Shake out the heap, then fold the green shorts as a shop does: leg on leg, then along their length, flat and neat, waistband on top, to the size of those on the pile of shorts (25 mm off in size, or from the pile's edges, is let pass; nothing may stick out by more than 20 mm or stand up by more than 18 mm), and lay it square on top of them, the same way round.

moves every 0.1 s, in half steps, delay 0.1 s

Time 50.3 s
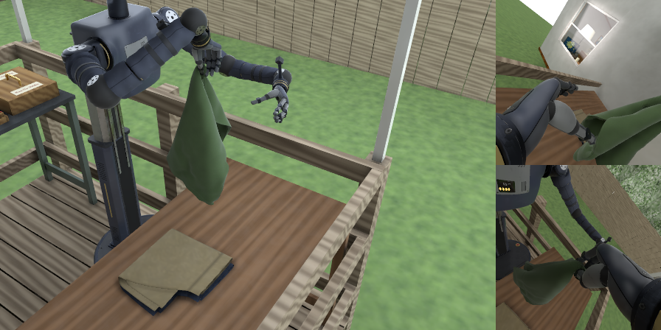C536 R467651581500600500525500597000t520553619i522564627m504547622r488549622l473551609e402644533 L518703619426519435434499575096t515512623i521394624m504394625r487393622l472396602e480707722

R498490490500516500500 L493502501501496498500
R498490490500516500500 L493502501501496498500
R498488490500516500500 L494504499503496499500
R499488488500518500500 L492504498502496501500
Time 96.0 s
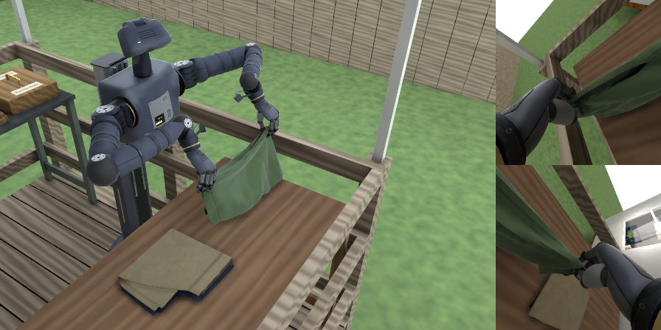C536 R465745554483596479587505451000t519553619i523564627m504548623r488549622l473551609e398699515 L521745642495600503416494554000t517455622i521441626m505444625r487449622l472447609e507699735

hold
hold
hold
hold
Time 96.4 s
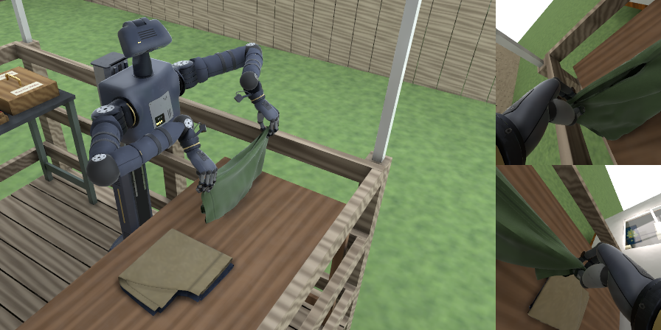C536 R465745554483596479587505451000t519553619i523564627m504548623r488549622l473551609e398699515 L521745642495600503416494554000t517455622i521441626m505444625r487449622l472447609e507699735

hold
hold
hold
hold
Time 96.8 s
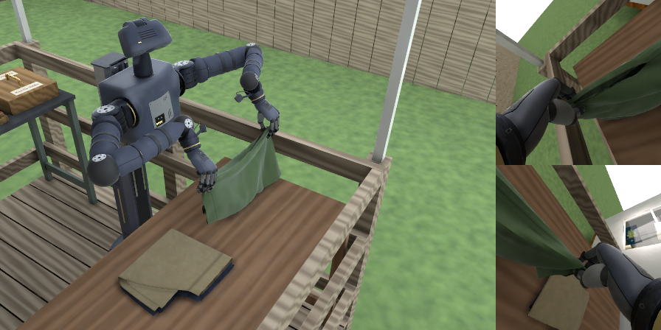C536 R465745554483596479587505451000t519553619i523564627m504548623r488549622l473551609e398699515 L521745642495600503416494554000t517455622i521441626m505444625r487449622l472447609e507699735

hold
L500498500
hold
hold
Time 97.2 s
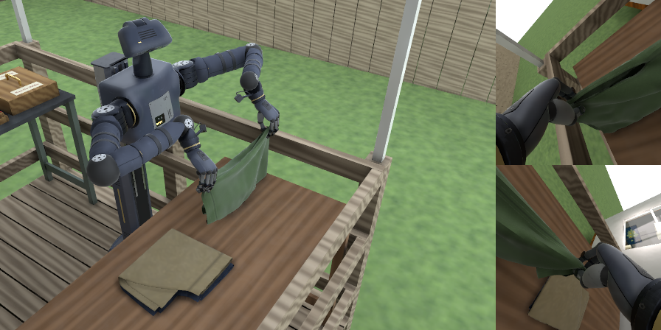C536 R465745554483596479587505451000t519553619i523564627m504548623r488549622l473551609e398699515 L521745642495600503416494554000t517455622i521441626m505444625r487449622l472447609e507699735

hold
hold
hold
hold
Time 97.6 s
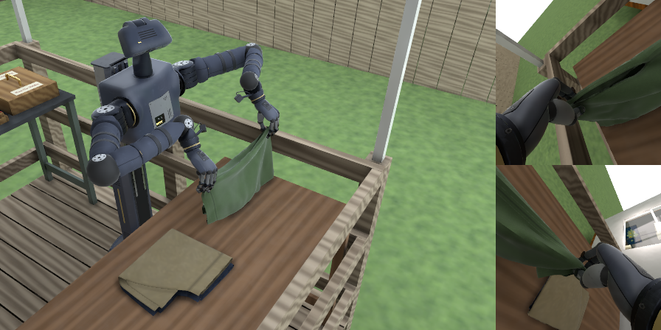C536 R465745554483596479587505451000t519553619i523564627m504548623r488549622l473551609e398699515 L521745642495600503416494554000t517455622i521441626m505444625r487449622l472447609e507699735

hold
hold
hold
hold
